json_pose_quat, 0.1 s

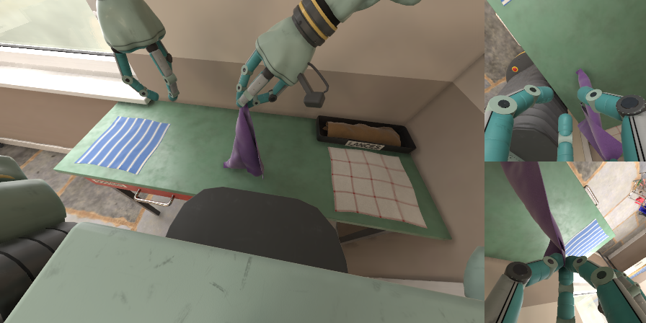R 387 59 1034, 0 57 -82, -26 79 55, 0, tips 0 -10 148, 3 5 149, -6 4 148. L 387 236 1036, 0 -8 -100, 100 0 0, 33, tips 0 25 147, 21 -12 147, -21 -12 147. Base. Head 10 56. Camera 95 13 1243, 55 10 -83, 17 -99 0
{"right": {"position": [0.387, 0.059, 1.034], "rotation": [0.039, -0.123, 0.946, 0.298], "gripper": 0.000, "thumb": [0.000, -0.010, 0.148], "index": [0.003, 0.005, 0.149], "middle": [-0.006, 0.004, 0.148]}, "left": {"position": [0.387, 0.236, 1.036], "rotation": [0.030, 0.708, 0.705, -0.030], "gripper": 0.033, "thumb": [0.000, 0.025, 0.147], "index": [0.021, -0.012, 0.147], "middle": [-0.021, -0.012, 0.147]}, "base": [0.000, 0.000, 0.000], "head": [0.173, 0.976]}

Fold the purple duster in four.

{"right": {"position": [0.391, 0.057, 1.037], "rotation": [0.039, -0.123, 0.947, 0.294], "gripper": 0.049, "thumb": [0.000, 0.024, 0.124], "index": [-0.034, -0.019, 0.108], "middle": [0.031, -0.018, 0.111]}, "left": {"position": [0.389, 0.236, 1.031], "rotation": [0.048, 0.707, 0.704, -0.049], "gripper": 0.034, "middle": [-0.021, -0.013, 0.147]}}
